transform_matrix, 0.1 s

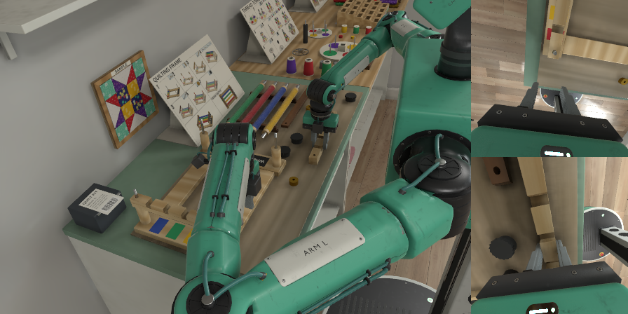R 371 -320 844, 0 0 -100, -100 3 0, 28. L 442 201 1011, 0 0 -100, -9 -100 0, 46. Base. Camera 159 780 1677, 35 -71 -61, -92 -37 -10
right matrix: -0.033 -0.999 -0.005 0.371 -0.999 0.033 -0.002 -0.320 0.002 0.005 -1.000 0.844; gripper: 0.028
left matrix: 0.996 -0.094 0.000 0.442 -0.094 -0.996 -0.002 0.201 0.000 0.002 -1.000 1.011; gripper: 0.046
base: 0.000 0.000 0.000

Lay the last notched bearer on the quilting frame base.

right matrix: -0.033 -0.999 -0.005 0.372 -0.999 0.033 -0.003 -0.319 0.003 0.005 -1.000 0.851; gripper: 0.000
left matrix: 0.996 -0.094 0.000 0.442 -0.094 -0.996 -0.002 0.200 0.000 0.002 -1.000 1.011
